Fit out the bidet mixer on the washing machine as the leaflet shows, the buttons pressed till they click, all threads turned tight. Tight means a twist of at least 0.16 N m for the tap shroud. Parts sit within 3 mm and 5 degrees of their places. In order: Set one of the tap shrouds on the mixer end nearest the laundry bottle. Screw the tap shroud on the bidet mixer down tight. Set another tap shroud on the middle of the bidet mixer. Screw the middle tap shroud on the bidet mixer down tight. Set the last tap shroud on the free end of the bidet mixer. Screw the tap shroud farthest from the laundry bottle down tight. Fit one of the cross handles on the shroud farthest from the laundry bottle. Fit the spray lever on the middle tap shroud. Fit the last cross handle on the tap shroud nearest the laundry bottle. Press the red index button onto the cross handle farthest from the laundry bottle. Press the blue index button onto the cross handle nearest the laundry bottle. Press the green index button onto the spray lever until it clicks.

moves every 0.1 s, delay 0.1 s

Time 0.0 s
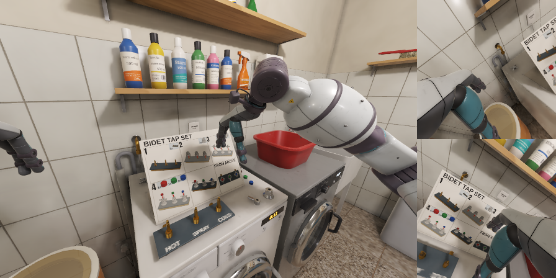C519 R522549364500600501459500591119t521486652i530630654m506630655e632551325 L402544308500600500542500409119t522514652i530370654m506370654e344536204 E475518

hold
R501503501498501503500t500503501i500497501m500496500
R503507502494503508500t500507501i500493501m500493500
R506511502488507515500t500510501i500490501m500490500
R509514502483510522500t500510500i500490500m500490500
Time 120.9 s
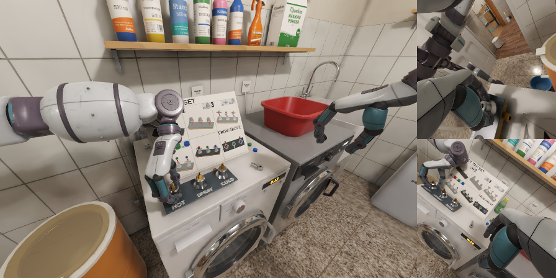C532 R593554333499600500439499580047t521524653i530591655m506592655e675542231 L474590320524597498509500600032t522470653i529416655m504420654e377528293 E492531

L499498495500443499500t500498500i501500500m501497500e456498455
L500499496499443500500e459495454
L502497497499444500500i500502500e467488456
L503498498498448500500
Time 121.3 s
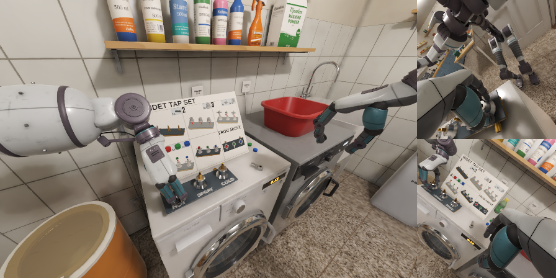C532 R594554333499600500439499580047t521524653i530591655m506592655e675542231 L474590319515598515433499574034t522469653i530414655m506415654e360526277 E492531

L503497499497453500500e483484470
L503498500497458499500
L502498501497462499500e492479480
L502499500497466499500
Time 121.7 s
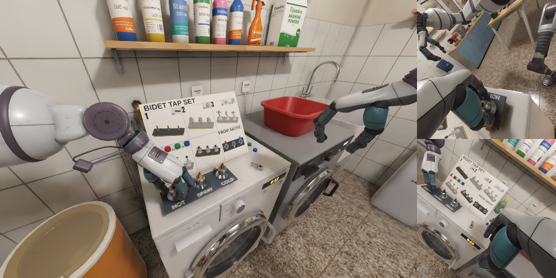C532 R593554333499600500439499580047t521524653i530591655m506592655e675542231 L475589319502599516401499516033t522469653i530415655m506415654e353519264 E492531

L502498500497468499500e500475488
L502499500497468498500
L502498501497469498500e499491494
L501498501498470498500e496508498
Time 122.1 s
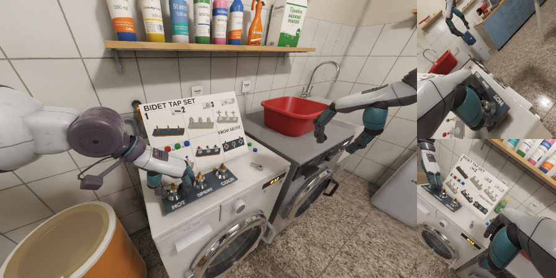C532 R593554333500600500439499580047t521524653i530591655m506592655e675542231 L475589319497599510405500469033t522469653i530415655m506415654e353510260 E492531

L500499501498469498500e495521502
L501499501498466497500e496526506
L501499502498463497500e501519511
L501499502498462497500
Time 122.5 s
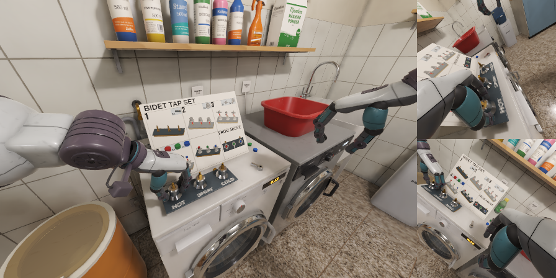C532 R593554333500600500439500580047t521524653i530591655m506592655e675542231 L475589319496600503430500429033t522469653i530415655m506415654e351516261 E492531

L502499501499460497500
L501499501500458498500e521491528
L501499501500455499500
L501499501501452500500e541481544
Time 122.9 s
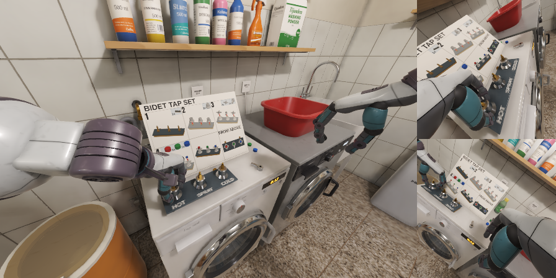C532 R593554333500600500439500580047t521524653i530591655m506592655e675542231 L475589320500600499483499402033t522469653i530415655m506415654e357517269 E492531

L502499501501450501500
L502499502500447501500e556483548
L501500501500445502500
L501499501500444503500e561471536
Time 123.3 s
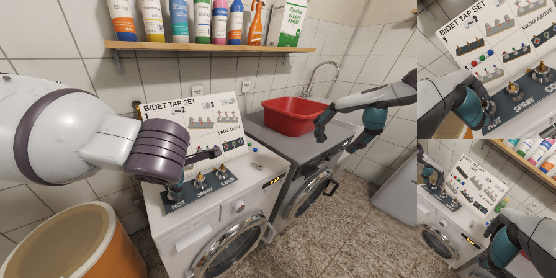C532 R593554333500600500439500580047t521524653i530591655m506592655e675542231 L475589320503600499555498417033t522469653i530415655m506415654e375511287 E492531

L501499501499446502500e558455522
L500497501500454502500e548457511
L500498500500465502500e533472506
L499499500499481502500
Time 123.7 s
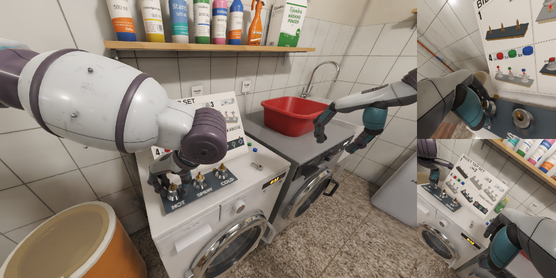C532 R593554333500600500439500580047t521524653i530591655m506592655e675542231 L475589320501600501596499474033t522469653i530415655m506415654e396498297 E492531

L499500500499494501500
hold
hold
Lt500498500i500502500m500502500
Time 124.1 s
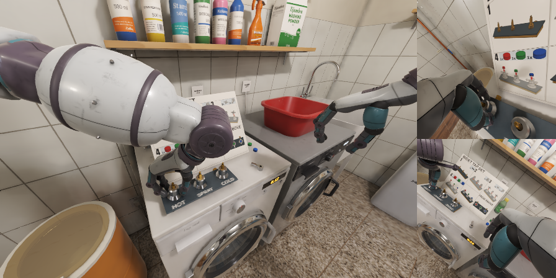C532 R593554333500600500439500580047t521524653i530591655m506592655e675542231 L475589320500600500599500484033t522469653i530415655m506415654e400495298 E492531

Lt500495500i500505500m500505500
L500500501500501500500i500505500m500505500
L500500501500502500500t499495500i500505500m500505500
L500500500500504500500t500499500i500501500m500501500
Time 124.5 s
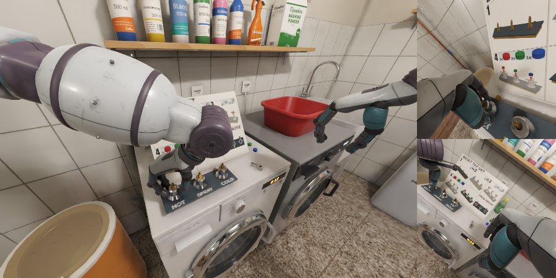C532 R593554333500600500439499580047t521524653i530591655m506592655e675542231 L475589320500600500599500483026t522466654i530419655m506419655e400495298 E492531

L500500500500509500500t501491498i500506498m500502499
L500500500500520500500t502482495i500511497m501505498e491496493
L500500500500532500500t502476492i499515495m501507497
L500500499500543499500m501508497e471498481
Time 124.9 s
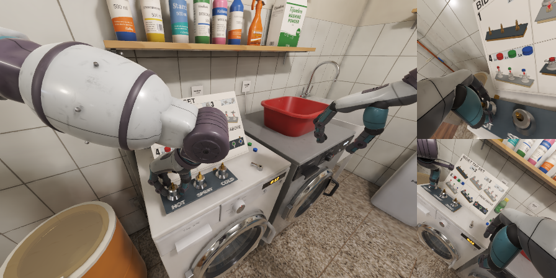C532 R593554333499600500439499580047t521524653i530591655m506592655e675542231 L475589320500600499593500462023t522464653i530421655m506420654e398494296 E492531

L500500499500551499500t501477493i499515496m501509497
L500500499501555499500e447508466
L499500499501555498500e442515458
L499500499500553498500i500514495
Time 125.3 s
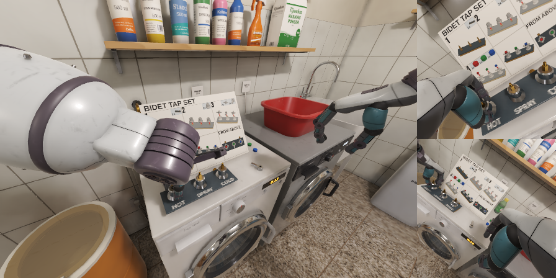C532 R593554333499600500439499580047t521524653i530591655m506592655e675542231 L476589320499600500542500409023t522464653i530422655m506420654e383495287 E492531

L498501499500550498500e445524453
L498501499500546498500
L498501499500541498500e465513461
L498501499499538498500e476505468
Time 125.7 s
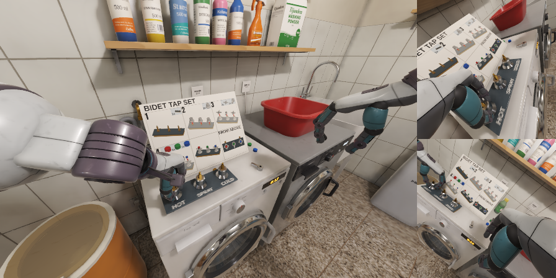C532 R593554333499600500439499580047t521524653i530591655m506592655e675542231 L476589319499600501472500404023t522464653i531422654m506420654e362503269 E492531

L498501499498535498500
L498501500498531499500
L498501500499529499500e490515492
L498501500499529499500e489527497
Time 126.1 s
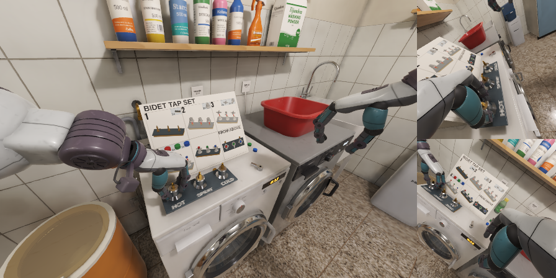C532 R593554333499600500439499580047t521524653i530591655m506592655e675542231 L475589319499600501429500430023t522464653i531421655m506420655e354505260 E492531

L498501500498530499500e488539502
L498501500498530499500e493545508
L499501500498531499500
L499501500498532500500
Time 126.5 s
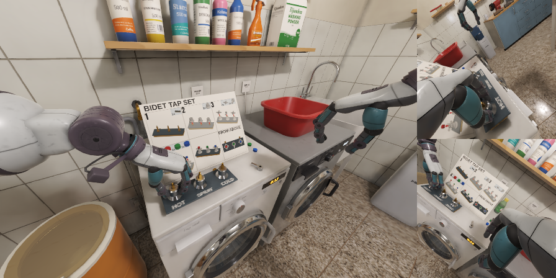C532 R593554333500600500439499580047t521524653i530591655m506592655e675542231 L475589319500600501406501467023t522463653i531421655m506419655e350519260 E492531

L499501500498536500500
L499501500498539500500
L499502500498543501500e520517533
L499502500499549501500t502477493m500510496e529511540
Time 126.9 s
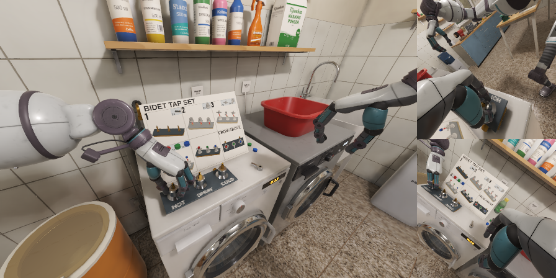C532 R593554333500600500439500580047t521524653i530591655m506592655e675542231 L475589319501600501402501521022t522463653i531421655m506419655e353529268 E492531

L499502500499554502500
L500502501499556502500e543504547
L500501501499557502500e546498545
L501501501499557503500e547491541
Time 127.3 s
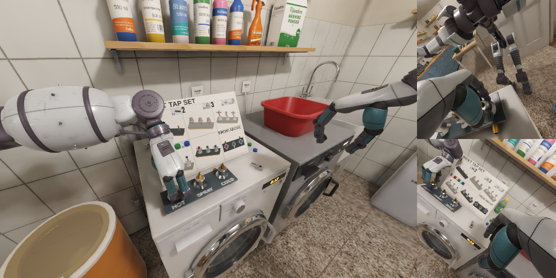C532 R593554333500600500439500580047t521524653i530591655m506592655e675542231 L474589320503600501446500584022t522463653i531422654m505419654e367533285 E492531

L501501500500556503500e546491536
L501501500500556503500e542477528
Re500500500 L501501500500551502500e540456520
L501501500501542502500e536446511
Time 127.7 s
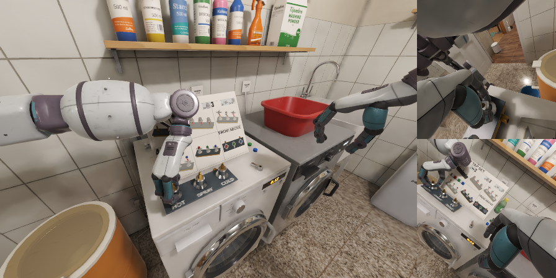C532 R593554333500600500439500580047t521524653i530591655m506592655e675542231 L474589320502600500526500597022t522464653i531422654m505420654e384528299 E492531

L501500500501528502500e526458505
L500500500501513502500
hold
L500501499500500501500
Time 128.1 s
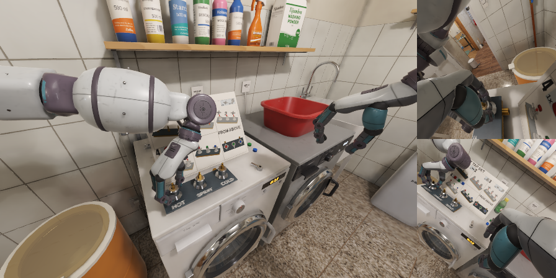C532 R593554333500600500439500580047t521524653i530591655m506592655e675542231 L474590321501600500557500583022t523464653i531422654m505421654e394513302 E492531

hold
Lt500488497i499507498m501504499
Lt500499500i500501500m499500500
L499501500501497500500t500501500i500499500m500499500
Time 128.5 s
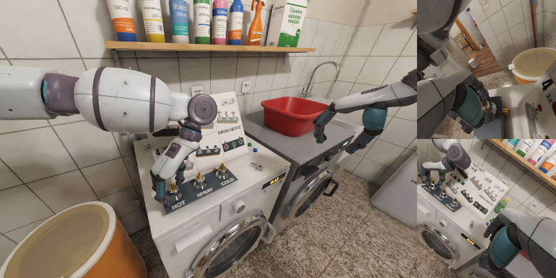C532 R593554333500600500439500580047t521524653i530591655m506592655e675542231 L474590320500600499556500583023t523464654i531422654m505421654e395512302 E492531

L499501500501493500500e498498498
L500500499500484500500t500500499i500499500m500498500
L500500499500474500500t501500500i500499500m500498500e488501493
L499501499500463500500t501503500i500496500m500496500e480501488
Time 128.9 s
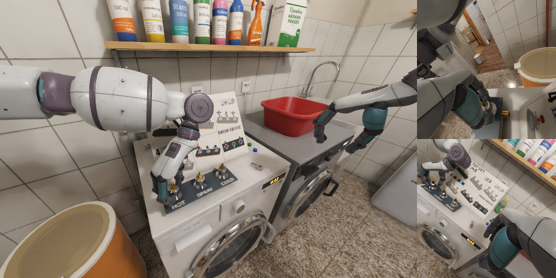C532 R593554333500600500439499580047t521524653i530591655m506592655e675542231 L474589320500600500541500591027t522467653i531420655m505419654e393512301 E492531

L498500499500452499500i500496500m500498500e471501481
L498499499500446499500i500497500e462503474
L498500499500444499500t499501500m500499500e458502468
L499499499500444498500t499500500i499500500e458497463
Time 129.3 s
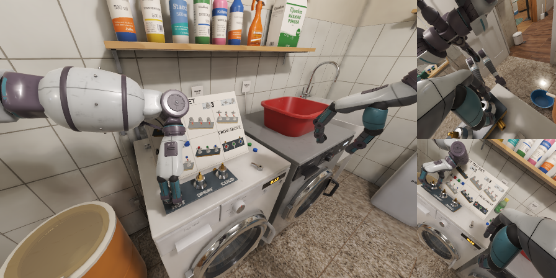C532 R593554333499600500439499580047t521524653i530591655m506592655e675542231 L474590320499600500472499596033t523469654i531416655m505416654e382512294 E492531

L500499499500444498500m501499501
L500499499500444498500t499499500e460494456
L500500499500444498500e466484454
L500498499501447498500
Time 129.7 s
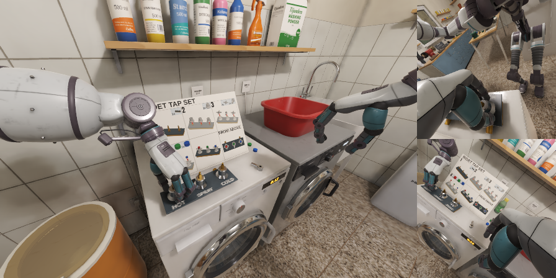C532 R593554333499600500439499580047t521524653i530591655m506592655e675542231 L474590319499600499410499544033t522469654i530416655m506415655e366510278 E492531

L500498499501454498500e485473463
L500499500501460499500
L501499500502466499500m500501499
L501499500502473499500
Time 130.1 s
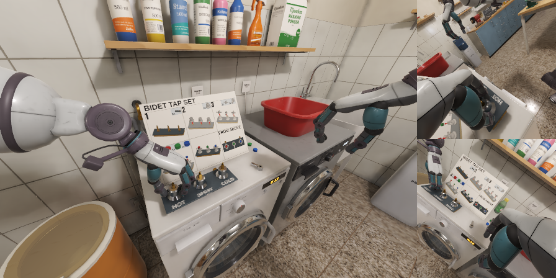C532 R593554333499600500439499580047t521524653i530591655m506592655e675542231 L475590319500600499402499480033t522469654i530416655m506415655e360497263 E492531

L500499499501477500500e508474489
L500499499501478500500e500492492
L500500500501479500500e497499495
L500500500501478500500e497503498
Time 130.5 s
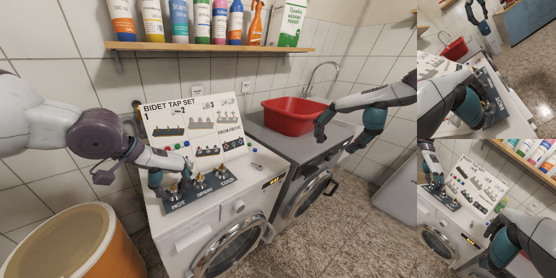C532 R593554333499600500439499580047t521524653i530591655m506592655e675542231 L475590319500600499415500448033t522469654i530416655m506416654e362487258 E492531

L501499501501477500500e494512501
L501500500500475500500e491522505
L501500500500475500500e491526509
L501500501501473500500e495529515
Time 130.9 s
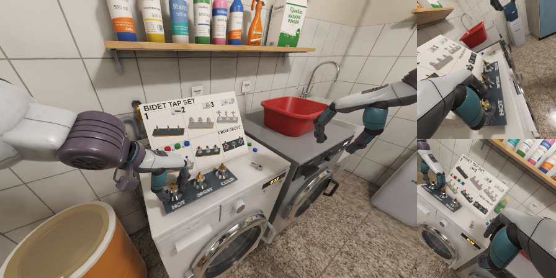C532 R593554333500600500439499580047t521524653i530591655m506592655e675542231 L475590319501600499438499421033t522469654i530416655m506415654e360491258 E492531

L501500501501466501500e501534526
L501500501501458501500e510538538
L502500501501453501500e525523547
L502501501500451501500
